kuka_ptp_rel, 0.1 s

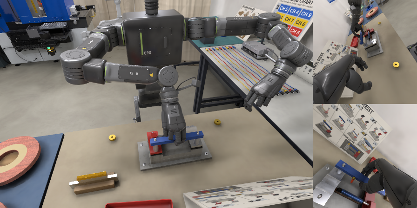R joints 91 18 -98 100 52 -78 88, 500 4 143, 0 1 -100, 100 0 0, 20, tips 15 29 125, 24 64 126, 7 65 125, -10 40 66, -21 39 60. L joints 104 73 -107 95 124 -64 -57, 435 339 187, 0 0 -100, -34 94 0, 43, tips 15 -18 124, 24 -76 125, 6 -76 126, -10 -40 66, -22 -39 59. Torso joints 377. Base. Camera 895 -127 638, -77 11 -63, 17 98 -3

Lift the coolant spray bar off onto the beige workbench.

R: GRIP(2.4)
R: SET_thumb({thumb_x 0.5, thumb_y 6.6, thumb_z -2.6})
R: SET_index({index_x -0.6, index_y -3.3, index_z -1.2})
R: SET_middle({middle_x -0.5, middle_y -3.1, middle_z -1.2})
R: SET_little({little_x 0.0, little_y 0.0, little_z -1.0})
L: GRIP(42.7)
